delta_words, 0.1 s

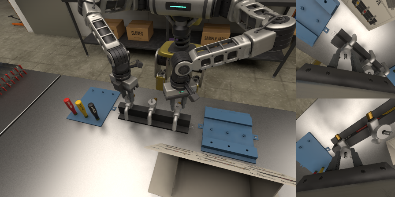R -129 517 495, 0 100 0, 80 0 -60, 32. L 82 517 430, 0 100 0, -98 0 -19, 33. Base. Camera 1498, -6 73 68, 100 8 0

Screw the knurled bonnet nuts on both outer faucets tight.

R cw 27 close 32 L up 1 away 1 cw 25 close 10 B500500500
